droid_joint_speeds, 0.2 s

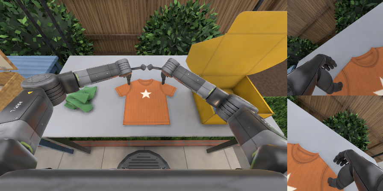R joints 54 23 -62 79 23 -73 60, 596 -131 64, 1 0 -100, 99 -16 1, 52, tips 15 13 124, 21 81 125, 4 81 125, -12 81 122, -28 83 109. L joints 70 23 -89 77 36 -67 77, 594 102 62, 0 0 -100, -98 -18 0, 52, tips 15 -13 124, 21 -80 126, 4 -80 125, -12 -81 122, -27 -83 109. Torso joints 331. Base. Head 0 54. Camera 74 0 631, 57 0 -82, 0 -100 0

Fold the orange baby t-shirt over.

[-0.03, -0.01, -0.01, -0.04, -0.02, 0.05, 0.01, 0.46, 0.000, 0.008, 0.000, 0.000, -0.008, 0.002, 0.000, -0.011, 0.000, 0.000, -0.007, 0.000, 0.000, -0.008, 0.000, -0.04, -0.01, -0.01, -0.03, -0.03, 0.03, 0.01, 0.46, 0.000, -0.008, 0.000, 0.000, 0.006, 0.000, 0.000, 0.006, 0.000, 0.000, 0.007, 0.000, 0.000, 0.008, 0.000, 0.000, 0.000, 0.000, 0.00, 0.00, 0.00]
